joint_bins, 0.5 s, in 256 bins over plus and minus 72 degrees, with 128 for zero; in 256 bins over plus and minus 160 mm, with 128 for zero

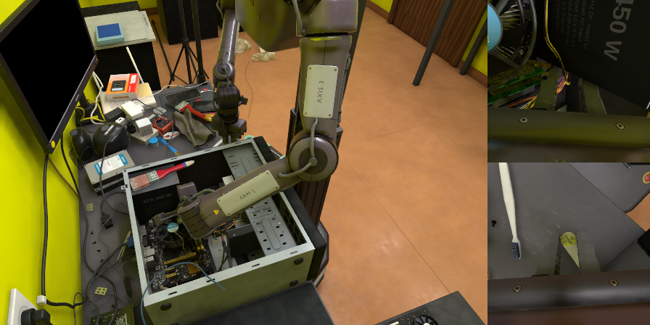R joints -11 35 -60 102 -16 -65 39, 162 -88 59, 0 1 -100, -66 75 1, 19. L joints 9 29 -32 64 -62 0 74, 361 103 75, -1 -75 -67, 0 -67 75, 24. Torso joints 933. Base. Camera 425 773 901, -24 -65 -72, -94 35 0

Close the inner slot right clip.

116 149 142 161 141 144 147 29 130 126 126 122 129 129 125 56 128 128 128 128
